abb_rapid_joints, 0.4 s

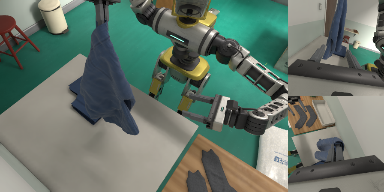R joints 160 21 -127 67 -28 70 -49, 478 -75 637, 52 45 -72, 85 -21 48, 3. L joints 67 79 -48 101 -24 65 -62, 424 237 435, 20 -96 -19, -98 -20 -1, 67. Torso joints 418. Base. Camera 835 339 1052, -46 -33 -82, -60 80 2
T_ROB_R: MoveAbsJ [160.3,21.0,-127.0,66.8,-27.9,70.2,-48.5], vmax, fine, tool0;
T_ROB_R: g_MoveTo 3.2;
T_ROB_L: MoveAbsJ [67.3,78.7,-47.7,100.7,-24.3,65.0,-61.6], vmax, fine, tool0;
T_ROB_L: g_MoveTo 66.6;
Set_torso [417.7];
Set_base [0.0,0.0,0.0];

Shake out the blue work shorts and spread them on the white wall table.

T_ROB_R: MoveAbsJ [159.1,19.9,-124.3,62.7,-32.6,74.2,-48.8], vmax, fine, tool0;
T_ROB_R: g_MoveTo 0.0;
T_ROB_L: MoveAbsJ [62.6,81.2,-48.4,101.9,-19.3,63.2,-68.2], vmax, fine, tool0;
